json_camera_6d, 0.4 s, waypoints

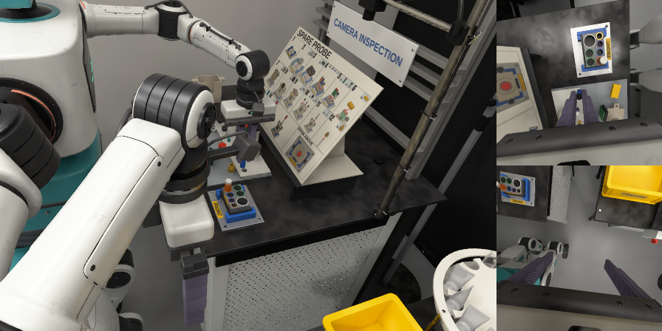R -93 149 486, -9 77 63, 35 62 -70, 128. L -12 -23 932, -9 77 63, -93 15 -32, 14. Base. Camera 653, 9 -77 -63
{"right": {"position": [-0.093, 0.149, 0.486], "rotation": [0.931, -0.155, 0.331, 0.353, 0.617, -0.703], "gripper": 0.128}, "left": {"position": [-0.012, -0.023, 0.932], "rotation": [0.344, 0.613, -0.711, -0.935, 0.154, -0.320], "gripper": 0.014}, "base": [0.000, 0.000, 0.000]}

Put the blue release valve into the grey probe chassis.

{"right": {"position": [-0.093, 0.149, 0.486], "rotation": [0.931, -0.156, 0.331, 0.353, 0.617, -0.703], "gripper": 0.128}, "left": {"position": [-0.032, 0.001, 0.834], "rotation": [0.338, 0.618, -0.710, -0.937, 0.148, -0.317], "gripper": 0.007}, "base": [0.000, 0.000, 0.000]}
